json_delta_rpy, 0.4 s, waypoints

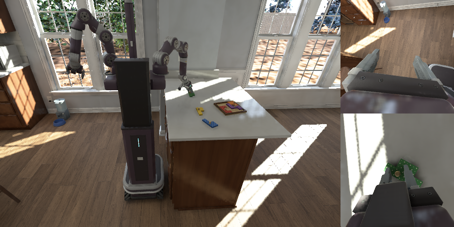R 373 -497 34, 35 -45 -82, -79 -62 0, 37. L 103 484 307, 57 37 -73, 8 -91 -40, 94. Base. Camera -1306 -164 769, 86 -6 -51, -7 -100 1

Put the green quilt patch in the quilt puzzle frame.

{"right": {"position": {"x": -1.0, "y": 0.4, "z": -1.1}, "grip": 0.00}, "left": {"position": {"x": 0.2, "y": -0.1, "z": 0.0}}}
